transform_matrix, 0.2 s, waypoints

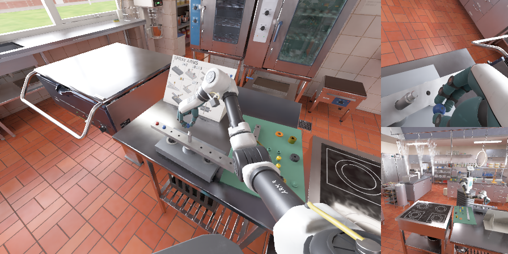R 558 -167 157, -1 0 -100, 25 97 0, 9, tips 15 36 124, 24 61 125, 6 58 125, -10 42 56, -22 42 51. Base. Head -17 44. Camera 73 -28 622, 69 -21 -69, -29 -96 0
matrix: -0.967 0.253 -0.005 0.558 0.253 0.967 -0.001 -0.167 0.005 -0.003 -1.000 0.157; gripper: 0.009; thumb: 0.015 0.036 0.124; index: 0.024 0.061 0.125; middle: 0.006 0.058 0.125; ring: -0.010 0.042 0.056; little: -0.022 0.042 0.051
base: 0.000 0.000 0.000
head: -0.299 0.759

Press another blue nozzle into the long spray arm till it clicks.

matrix: -0.965 0.263 0.004 0.583 0.263 0.965 0.002 -0.117 -0.003 0.003 -1.000 0.152; gripper: 0.000; thumb: 0.017 0.057 0.116; index: 0.022 0.049 0.121; middle: 0.005 0.048 0.120; ring: -0.010 0.042 0.057; little: -0.021 0.041 0.051
head: -0.298 0.758
